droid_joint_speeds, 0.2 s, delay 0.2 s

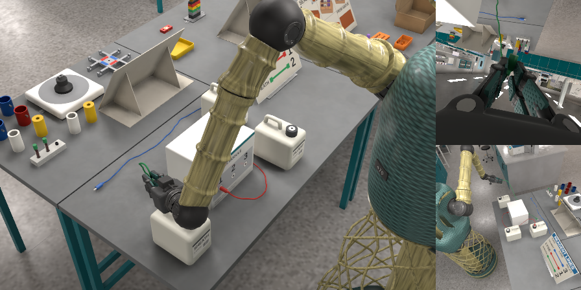R joints 129 -13 15 102 -81 -74 -27, 773 -198 356, 29 -88 -38, 95 31 1, 13. Torso joints 814. Base. Camera 849 808 1396, -19 -72 -67, -97 26 0

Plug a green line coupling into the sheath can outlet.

[-0.40, 0.03, 0.17, 0.44, -0.74, -0.80, 0.69, 1.00, 0.005, 0.000, 0.000, 0.00]
